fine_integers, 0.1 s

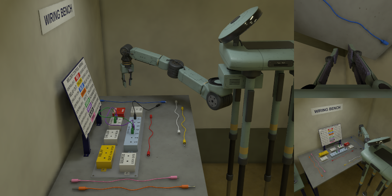R 793 -437 111, 5 -14 -99, 92 38 -1, 28. Base. Camera 525 1751 877, 6 -93 -37, -100 -5 -3
79292,-43743,11099,16774,25152,-1305,2790,0,0,0

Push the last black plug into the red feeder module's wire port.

78268,-42424,11965,18328,23685,-1619,2790,-8,0,-1
